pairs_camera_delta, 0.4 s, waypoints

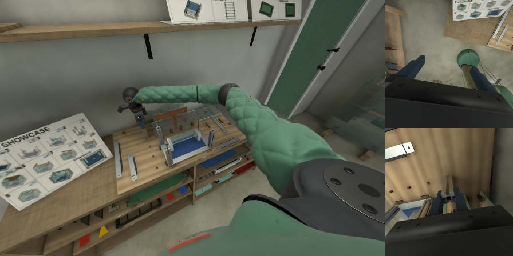R -316 -18 812, -1 72 69, -46 -62 64, 26. L -729 49 94, 0 72 69, 89 -31 33, 110. Base. Head -27 43. Camera 1539, 1 -72 -69

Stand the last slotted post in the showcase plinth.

R: position x=-1 y=-9 z=-8 rotation rx=+0.0 ry=-0.3 rz=+0.2 grip=-25 | L: position x=+0 y=+0 z=+0 rotation rx=+0.0 ry=+0.0 rz=+0.0 | base forward=+0 left=+0 turn_left=+0.0 | head pan=+0.1 tilt=+0.0
